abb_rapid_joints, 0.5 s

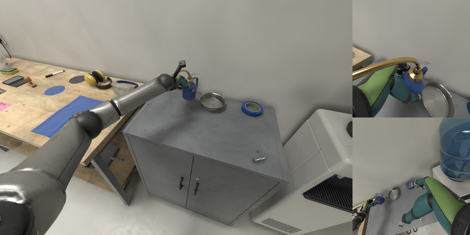R joints 71 53 -23 100 79 -91 88, 574 -273 421, 21 81 -55, 85 -42 -30, 96, tips 15 -12 123, 21 106 124, 4 106 125, -13 107 122, -28 104 102. L joints 64 34 -61 71 35 -41 99, 800 196 131, 48 -61 -63, -79 -62 -1, 69, tips 15 -5 125, 21 -88 125, 3 -89 125, -13 -87 122, -27 -82 111. Camera 128 28 556, 68 25 -69, 34 -94 0
T_ROB_R: MoveAbsJ [71.2,52.9,-23.3,99.8,78.6,-90.5,87.9], vmax, fine, tool0;
T_ROB_R: g_MoveTo 96.0;
T_ROB_R: Set_thumb [14.9,-12.0,123.1];
T_ROB_R: Set_index [21.1,105.6,124.2];
T_ROB_R: Set_middle [3.9,106.3,125.3];
T_ROB_R: Set_ring [-12.6,106.7,121.6];
T_ROB_R: Set_little [-28.1,104.3,102.2];
T_ROB_L: MoveAbsJ [64.0,34.1,-60.5,71.0,35.3,-41.5,98.6], vmax, fine, tool0;
T_ROB_L: g_MoveTo 69.1;
T_ROB_L: Set_thumb [14.9,-4.6,124.7];
T_ROB_L: Set_index [20.7,-88.0,125.3];
T_ROB_L: Set_middle [3.5,-89.4,125.1];
T_ROB_L: Set_ring [-13.2,-86.8,121.6];
T_ROB_L: Set_little [-26.7,-82.5,110.9];

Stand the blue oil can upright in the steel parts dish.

T_ROB_R: MoveAbsJ [71.2,53.0,-23.2,99.9,78.6,-90.5,87.9], vmax, fine, tool0;
T_ROB_L: MoveAbsJ [71.3,19.1,-64.5,48.5,70.8,-31.9,56.4], vmax, fine, tool0;
T_ROB_L: g_MoveTo 54.4;
T_ROB_L: Set_thumb [14.9,-42.6,118.7];
T_ROB_L: Set_index [20.4,-67.6,124.4];
T_ROB_L: Set_middle [4.1,-78.0,124.1];
T_ROB_L: Set_ring [-11.1,-80.8,121.6];
T_ROB_L: Set_little [-27.5,-85.3,109.5];
